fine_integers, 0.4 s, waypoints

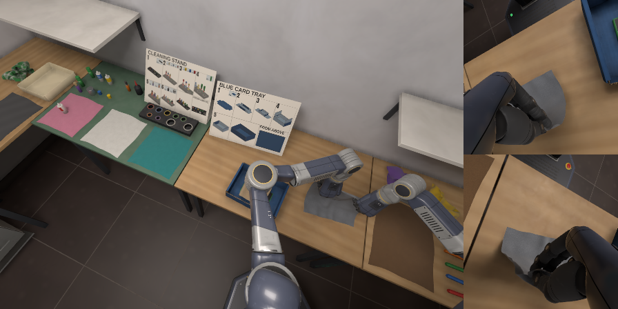R 541 -115 155, 55 -7 -83, -79 29 -54, 0, tips 15 47 121, 22 55 125, 4 54 125, -13 50 122, -27 52 109. L 546 81 165, 55 7 -83, 80 23 55, 0, tips 8 -43 124, 18 -43 123, 3 -55 128, -13 -47 122, -28 -49 110. Base. Camera 61 334 1004, 48 15 -86, 37 -93 5
54066,-11526,15501,-15607,21543,-5528,0,1518,4659,12142,2184,5529,12540,424,5423,12466,-1280,4972,12160,-2743,5223,10947,54644,8115,16483,16330,21123,5755,0,756,-4300,12394,1812,-4347,12300,337,-5478,12795,-1268,-4711,12206,-2798,-4904,10953,0,0,0

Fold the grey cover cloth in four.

56979,-11666,13202,-15348,21119,-5856,0,1748,5828,11647,2041,4518,12111,424,5044,12326,-1280,4967,12161,-2733,5294,10939,57386,8109,13933,16055,20758,6116,0,1755,-6527,11498,1910,-3576,11947,459,-4260,12195,-1261,-4736,12194,-2799,-4901,10953,-4,18,1
